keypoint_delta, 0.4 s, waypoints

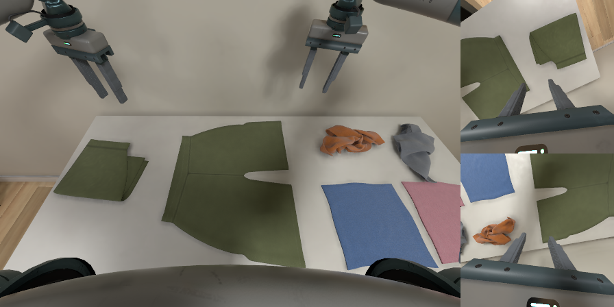R 265 347 502, 0 100 -1, -94 0 33, 60. L -347 339 443, 0 100 -1, -94 0 33, 60. Base. Head 0 55. Camera 1485, 0 82 57, 100 0 0

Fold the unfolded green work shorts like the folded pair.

R483580559478500468521501533 L567578537523500535479500469 B500500500
